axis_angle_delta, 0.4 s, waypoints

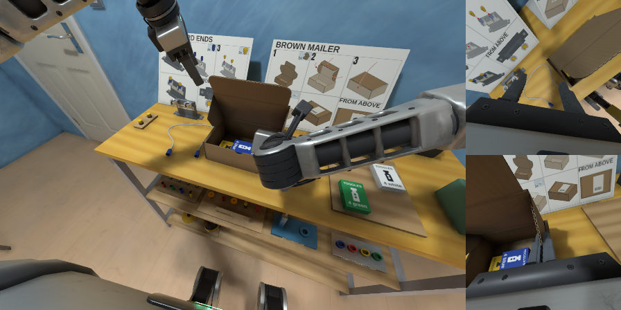R 466 -43 119, 88 -12 -45, -14 -99 0, 2. L 519 200 253, 41 -17 -90, -84 -46 -30, 65. Base. Head 12 47. Camera 118 17 399, 67 14 -73, 21 -98 0

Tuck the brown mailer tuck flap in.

right position: 0.0 0.0 0.0; rotation: 0.35 0.93 -0.03 0.6; gripper: 0.0
left position: 2.4 -1.3 2.7; rotation: 0.51 0.19 -0.84 29.6; gripper: 7.9
base: 0.0 0.0 0.0
